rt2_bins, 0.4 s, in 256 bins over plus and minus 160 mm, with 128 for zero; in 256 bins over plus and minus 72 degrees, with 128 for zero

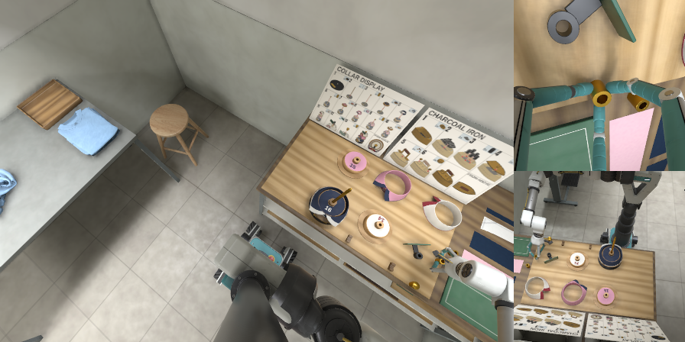R 492 -624 32, 31 -21 -93, 77 -52 37, 19, tips 0 -15 198, 14 7 199, -14 8 199. Base. Camera 60 20 1037, 29 22 -93, 58 -82 -1

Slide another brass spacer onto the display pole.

0 127 138 168 128 128 130 249 128 125 129 131 131 130 123 130 129 128 128 128
